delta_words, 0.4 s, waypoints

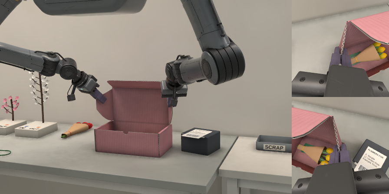R 91 289 1531, -7 69 72, 99 0 10, 7. L -196 287 1648, 55 69 46, 64 1 -77, 6. Base. Camera 486, -1 17 99, 100 3 0

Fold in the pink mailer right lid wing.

R left 18 down 1 away 1 tipaway 1 cw 17 close 1 L right 14 down 2 near 12 ccw 17 close 2 B500500500
